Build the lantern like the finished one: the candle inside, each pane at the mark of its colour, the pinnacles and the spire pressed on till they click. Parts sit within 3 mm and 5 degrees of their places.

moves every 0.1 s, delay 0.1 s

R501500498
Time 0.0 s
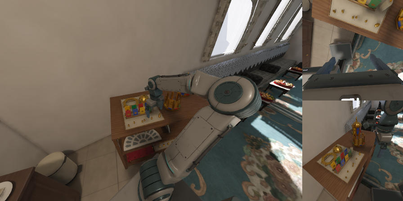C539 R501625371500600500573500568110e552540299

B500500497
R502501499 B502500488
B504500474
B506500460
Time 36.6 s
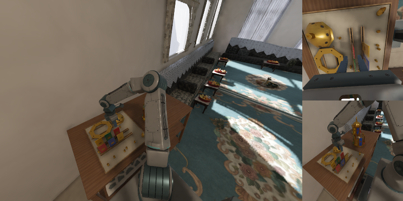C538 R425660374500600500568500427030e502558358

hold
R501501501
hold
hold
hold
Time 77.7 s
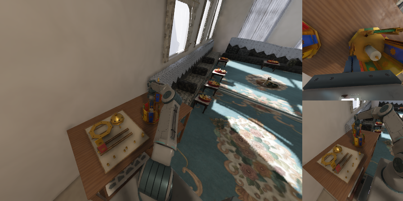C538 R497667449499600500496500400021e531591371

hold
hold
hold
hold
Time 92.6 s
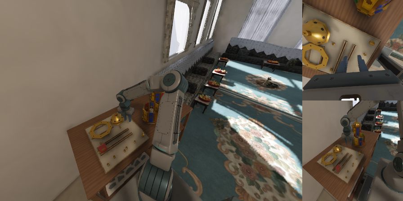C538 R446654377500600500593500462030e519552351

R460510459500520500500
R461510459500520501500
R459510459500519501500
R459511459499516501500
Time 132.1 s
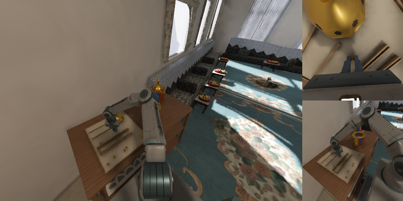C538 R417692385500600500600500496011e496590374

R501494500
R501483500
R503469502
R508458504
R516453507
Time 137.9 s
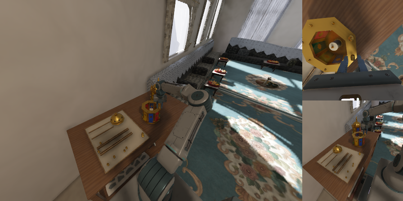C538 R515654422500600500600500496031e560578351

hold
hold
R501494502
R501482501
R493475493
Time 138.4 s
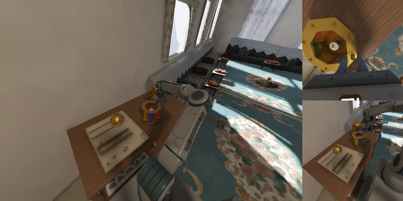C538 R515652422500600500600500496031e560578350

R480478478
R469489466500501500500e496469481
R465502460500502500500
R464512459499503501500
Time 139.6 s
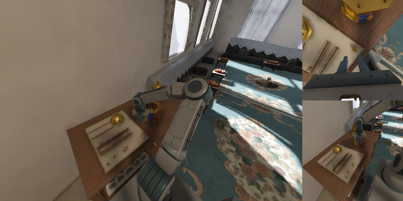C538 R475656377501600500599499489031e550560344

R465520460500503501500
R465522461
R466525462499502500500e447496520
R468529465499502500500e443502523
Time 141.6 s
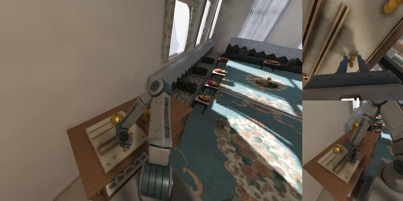C538 R449692347500600500599500484031e512571366

hold
R500500501500500500470
hold
R501501501
hold
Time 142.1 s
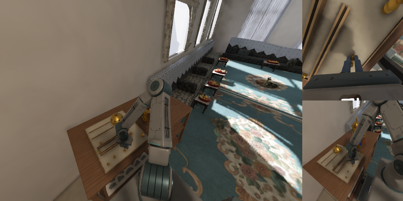C538 R449692347500600500599500484011e512570366

R501499501
R501489501
R501476503
R503462507
R504454512
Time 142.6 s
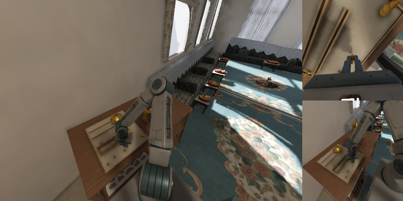C538 R449685347500600500599500484011e514567364

R507453521
R510456529
R512462537
R513467543
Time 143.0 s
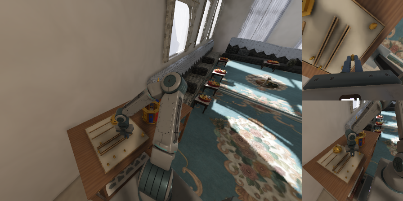C538 R452666356500600500599500484011e526557354

R515473547
R516477549
R516481550e502504502
R516484552e500506505
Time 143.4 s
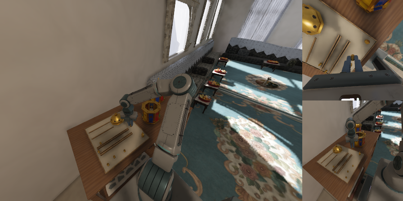C538 R459653377500600499599500484011e537558351

R517487553e496506507
R517489553e493505508
R517490552e491506509
R517490553e489507510
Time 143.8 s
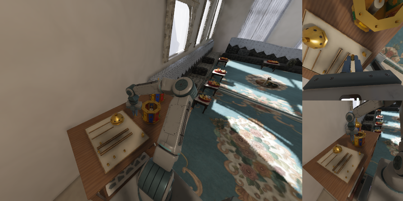C538 R465648399500600499599500484011e539564355

R517491553e487508511
R516492553e485509512
R516492553e483509513
R517493553500500499500e480510514
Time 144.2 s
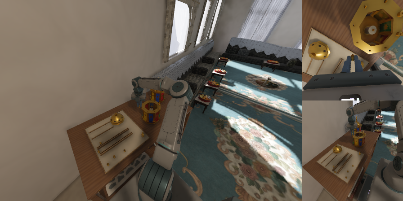C538 R472644420499600499599500484011e536572361

R516496551e479511514
R514500547
R510505534
R506509520
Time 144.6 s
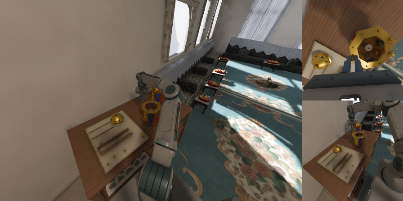C538 R477643436500600498599500484011e531579367

R502507508
R501504504
R501501502
hold
R500502502
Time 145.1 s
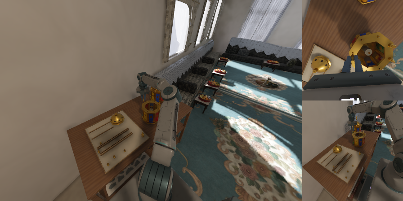C538 R478645439500600499599500484011e528582369

R500507501
R501513501
R502515501
R501514502
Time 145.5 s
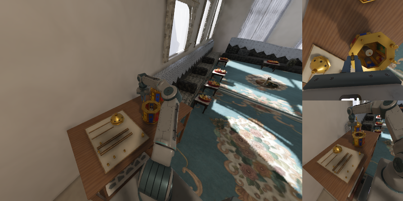C538 R478648439500600499599499484011e529583369

R500512502
R500511502
R501511502
R501512502
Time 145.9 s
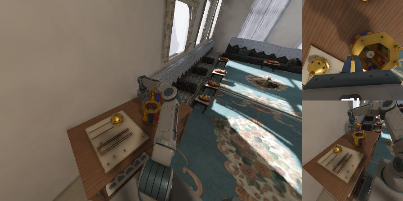C538 R478653439500600499599500484011e530585370

R500514502
R500517502
hold
R501516502
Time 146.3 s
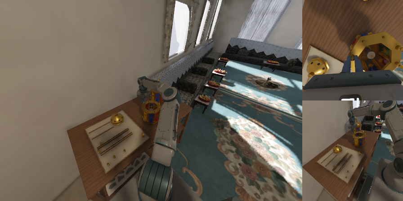C538 R478654440500600500599500484011e529586371

hold
hold
R500508502
R500501502
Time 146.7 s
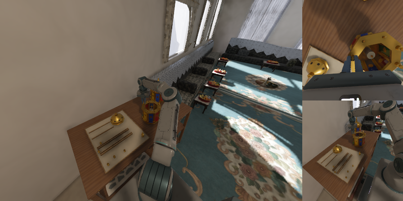C538 R478654440500600500599500484011e530586371

R500500502
R500500502500500500500
hold
hold
R500499502
R500498502
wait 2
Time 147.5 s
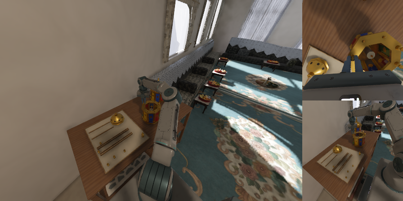C538 R478654439500600499599500484011e530586370

R501501501
hold
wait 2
R501501501500500500519
R500499502
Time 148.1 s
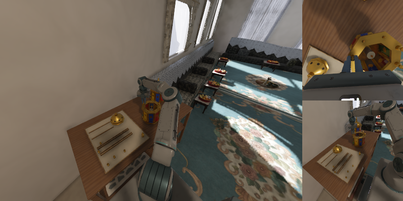C538 R478654439500600500599500484023e530585370

R500498503
hold
hold
hold
R500496501
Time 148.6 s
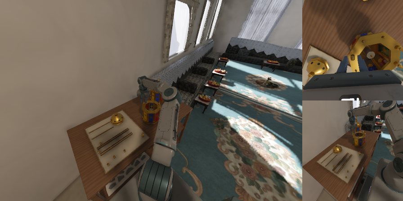C538 R478654439500600500599500484030e530585370

R500484500
R497476492
R491480473
R486491456
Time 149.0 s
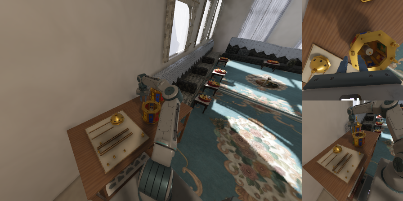C538 R477647436500600500599500484030e530582368

R483502448
R482510446
R482515446
R483515446
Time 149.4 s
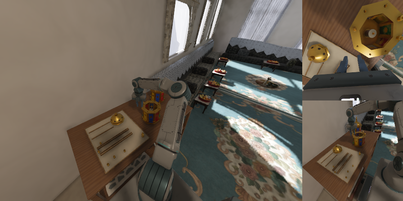C538 R470648415501600500599499484030e536571361

R483515447
R482515447499500501500
R482516447
R483516446e485481492
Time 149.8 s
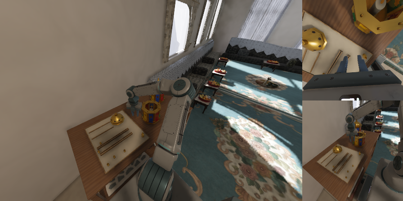C538 R462654390500600500599500484030e537563355

R483516447e480483494
R483517448e475484497
R483519448e469484499
R483521448500500501500e464486502
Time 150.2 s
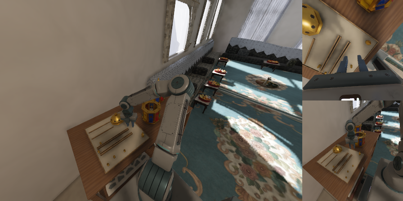C538 R455661367500600500599500484030e532558353

R484524450e458490504
R485528453e452495508
R486533458
R489534466
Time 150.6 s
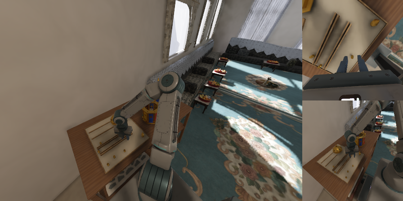C538 R449670350500600501599500484030e524557355

R494530480
R498522491
R500511498
hold
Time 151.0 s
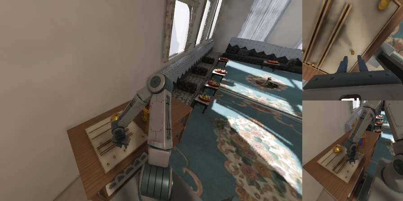C538 R447681341500600500599500484030e511561360

hold
hold
R500508502
R500515502
R501521502
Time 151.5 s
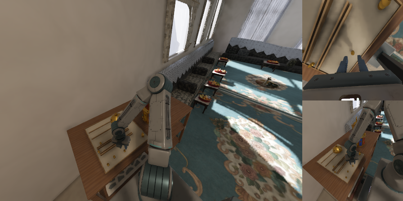C538 R446683341500600500599500484030e510563362

R501522501
R501518501
R500513501
hold
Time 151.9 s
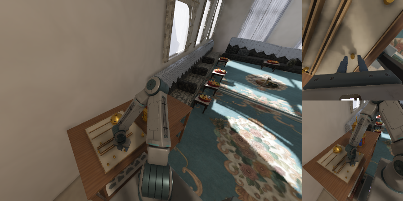C538 R447691341500600500599500484030e507569365

hold
R501501502
hold
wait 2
R501501501500500500470
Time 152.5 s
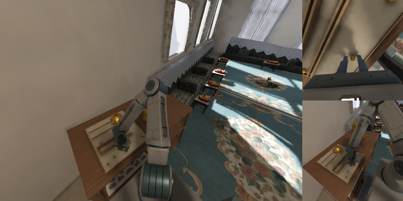C538 R447692342500600500599500484030e507569366

hold
hold
hold
R501494501
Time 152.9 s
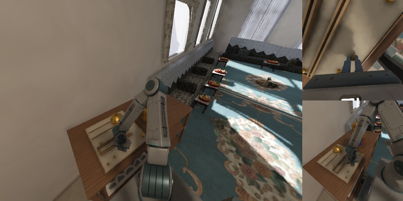C538 R447692342500600500599501484011e507569366

R501483501
R505471507
R513463517
R521462527
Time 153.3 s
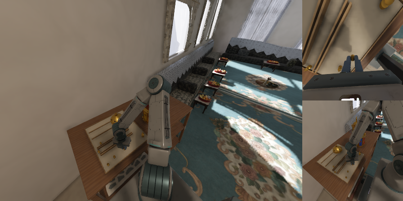C538 R449681344500600501599500484011e514561360

R527466533
R530471537
R531474538
R531476539
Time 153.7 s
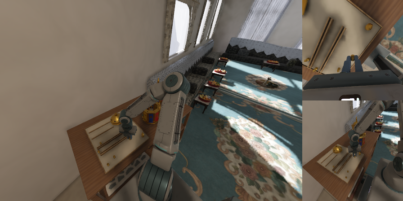C538 R460668358499600500599501484011e532555350

R532478540
R533479541
R533480541
R533481541500500499500e513499490
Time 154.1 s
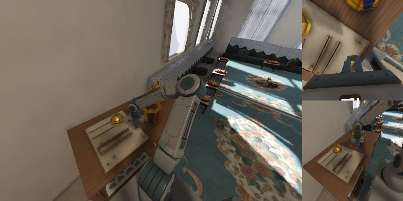C538 R471660372499600500599501484011e543555345

R533481541
R533481541
R533481541
R533483541
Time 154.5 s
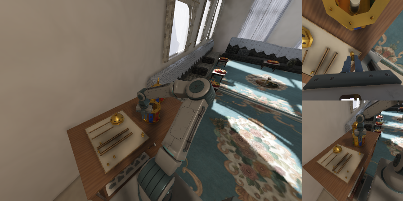C538 R486650391500600500599500484011e553559342

R533484542
R533486541
R531489538
R524496530
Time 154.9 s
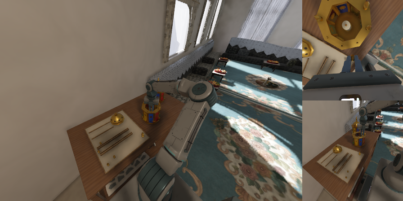C538 R499644407500600500599500484011e556563343

R515504520
R507507510
R503505504
R501502502
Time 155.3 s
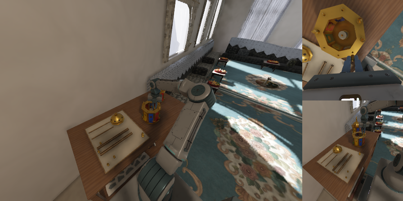C538 R503645412500600500599500484011e556566345

hold
hold
R500506501e497494498
R501511501
R501515501
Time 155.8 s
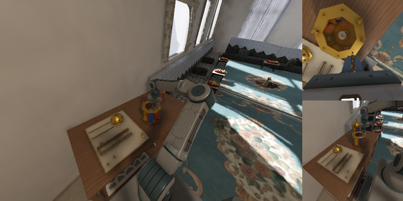C538 R503647412500600500599500484011e557568346

R501514502
R500512502
R500511502
R500511501
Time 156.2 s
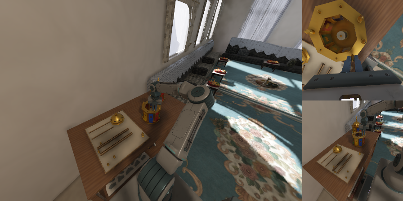C538 R503652412500600500599500484011e557570347

R500512501
R501513502
R501516502
R501516502
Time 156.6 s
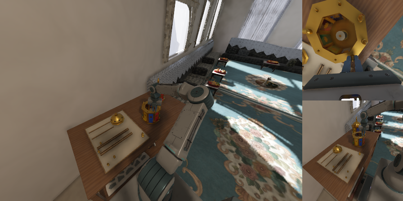C538 R503654412500600501599500484012e557571349

hold
hold
R500507501
R500501501
R500500501
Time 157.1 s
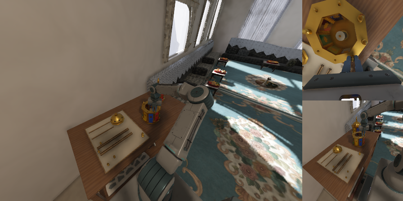C538 R503654412500600501599500484011e557571348

hold
hold
R500500501499500500519
hold
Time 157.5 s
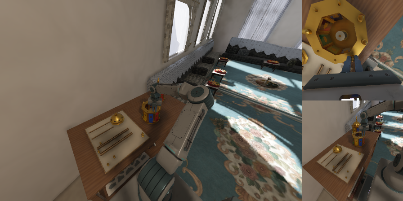C538 R503654412500600500599500484011e557570348

R500499502
R501500502
hold
hold
R501495502
